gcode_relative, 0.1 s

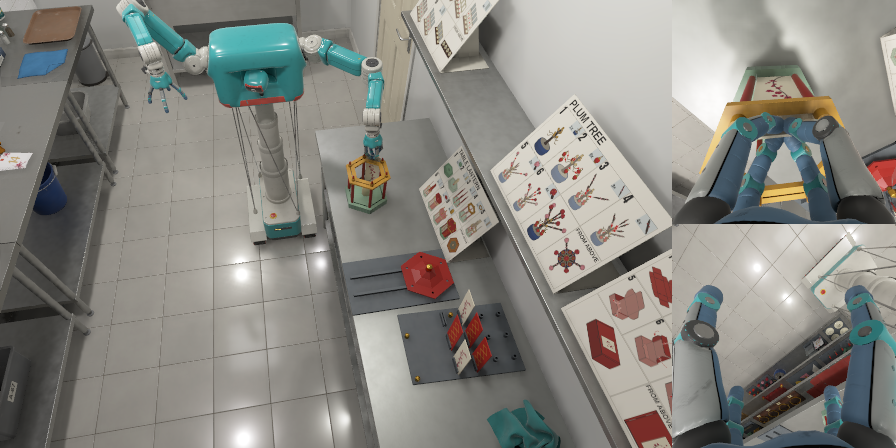R 293 -385 1284, 0 0 -100, 0 100 0, 126, tips 0 -73 123, 72 0 123, 0 72 123, -72 0 123. L 556 461 1065, 7 9 -99, -22 97 7, 1, tips 0 7 122, 8 0 122, 0 -7 122, -7 0 122. Base. Camera 1891 56 2451, -58 10 -81, 17 99 0

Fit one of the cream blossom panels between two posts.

T2 G91 G1 X0.1 Y-0.3 Z-2.0 A0.0 B0.0 C0.0 S0.0
